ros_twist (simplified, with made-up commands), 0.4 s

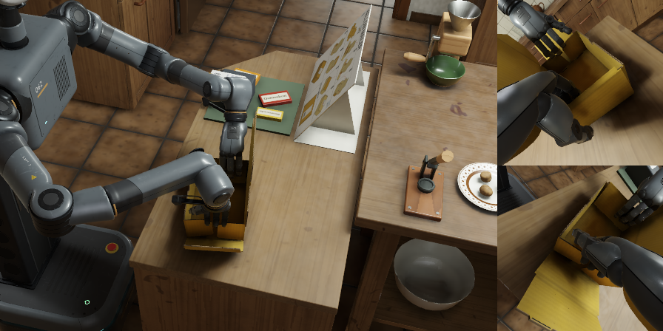R 602 -203 873, 8 -32 -94, -17 93 -33, 0, tips 67 95 80, 27 81 105, 6 85 111, -16 79 105. L 584 67 847, 4 -1 -100, -14 99 -1, 39, tips 17 -20 124, 26 -77 125, 6 -76 125, -15 -73 121. Base. Camera 861 -1195 2179, -12 69 -72, 98 21 4

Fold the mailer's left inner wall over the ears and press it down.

right_twist: {linear: {x: 0.000, y: 0.000, z: 0.000}, angular: {x: 0.00, y: 0.00, z: 0.00}}
right_gripper: {position: 0.000}
right_thumb: {thumb_x: 0.000, thumb_y: 0.000, thumb_z: 0.000}
right_index: {index_x: 0.000, index_y: 0.000, index_z: 0.000}
right_middle: {middle_x: 0.000, middle_y: 0.000, middle_z: 0.000}
right_ring: {ring_x: 0.000, ring_y: 0.000, ring_z: 0.000}
left_twist: {linear: {x: 0.000, y: -0.001, z: -0.001}, angular: {x: 0.00, y: 0.00, z: 0.00}}
left_gripper: {position: 0.034}
left_thumb: {thumb_x: 0.000, thumb_y: -0.011, thumb_z: 0.000}
left_index: {index_x: 0.000, index_y: -0.002, index_z: -0.002}
left_middle: {middle_x: 0.000, middle_y: -0.001, middle_z: 0.003}
left_ring: {ring_x: 0.001, ring_y: -0.003, ring_z: 0.000}
cmd_vel: {linear: {x: 0.000, y: 0.000}, angular: {z: 0.000}}
